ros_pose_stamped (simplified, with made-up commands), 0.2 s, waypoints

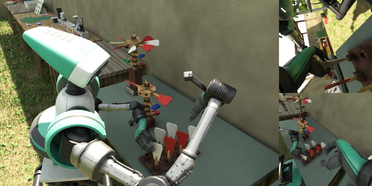R 471 -172 1135, -32 27 -91, 65 76 0, 24, tips 15 27 124, 24 66 125, 7 66 125, -9 40 66, -21 39 59. L 361 -21 878, 59 -63 -50, 71 70 -4, 26, tips 15 -26 124, 24 -67 126, 6 -67 125, -10 -40 66, -21 -39 60. Base. Camera 141 -841 1629, 17 86 -48, 98 -21 -3
right_pose: {position: {x: 0.4710, y: -0.1722, z: 1.1353}, orientation: {x: -0.338, y: -0.916, z: -0.073, w: 0.204}}
right_gripper: {position: 0.0242}
right_thumb: {thumb_x: 0.0150, thumb_y: 0.0269, thumb_z: 0.1241}
right_index: {index_x: 0.0237, index_y: 0.0664, index_z: 0.1254}
right_middle: {middle_x: 0.0066, middle_y: 0.0659, middle_z: 0.1252}
right_ring: {ring_x: -0.0095, ring_y: 0.0398, ring_z: 0.0662}
right_little: {little_x: -0.0211, little_y: 0.0388, little_z: 0.0593}
left_pose: {position: {x: 0.3610, y: -0.0214, z: 0.8779}, orientation: {x: 0.328, y: 0.802, z: -0.208, w: 0.453}}
left_gripper: {position: 0.0258}
left_thumb: {thumb_x: 0.0152, thumb_y: -0.0263, thumb_z: 0.1243}
left_index: {index_x: 0.0240, index_y: -0.0668, index_z: 0.1258}
left_middle: {middle_x: 0.0064, middle_y: -0.0673, middle_z: 0.1251}
left_ring: {ring_x: -0.0096, ring_y: -0.0402, ring_z: 0.0658}
left_little: {little_x: -0.0214, little_y: -0.0391, little_z: 0.0598}
base: {forward: 0.0000, left: 0.0000, turn_left: 0.000}

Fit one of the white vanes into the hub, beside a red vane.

right_pose: {position: {x: 0.4708, y: -0.1719, z: 1.1355}, orientation: {x: -0.338, y: -0.916, z: -0.073, w: 0.204}}
right_gripper: {position: 0.0243}
right_thumb: {thumb_x: 0.0150, thumb_y: 0.0262, thumb_z: 0.1241}
right_ring: {ring_x: -0.0095, ring_y: 0.0398, ring_z: 0.0663}
right_little: {little_x: -0.0215, little_y: 0.0387, little_z: 0.0586}
left_pose: {position: {x: 0.3656, y: -0.0267, z: 0.8731}, orientation: {x: 0.328, y: 0.802, z: -0.207, w: 0.455}}
left_gripper: {position: 0.0257}
left_thumb: {thumb_x: 0.0154, thumb_y: -0.0266, thumb_z: 0.1245}
left_index: {index_x: 0.0236, index_y: -0.0674, index_z: 0.1258}
left_middle: {middle_x: 0.0064, middle_y: -0.0669, middle_z: 0.1251}
left_ring: {ring_x: -0.0097, ring_y: -0.0398, ring_z: 0.0651}
left_little: {little_x: -0.0213, little_y: -0.0393, little_z: 0.0595}
